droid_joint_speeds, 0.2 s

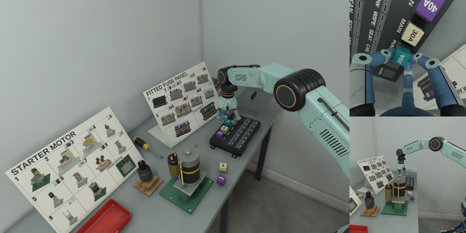R joints 31 49 54 7 68 -29, 544 -339 71, 1 1 -100, 100 -8 1, 14, tips 0 -34 145, 5 4 145, -4 4 145. Torso joints 207. Base. Camera 224 477 774, 49 -63 -60, -83 -55 -10

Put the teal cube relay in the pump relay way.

[0.00, 0.00, 0.00, 0.00, 0.00, 0.00, 0.75, 0.000, 0.000, 0.000, 0.000, 0.000, 0.000, 0.000, 0.000, 0.000, 0.000, 0.000, 0.000, 0.00]
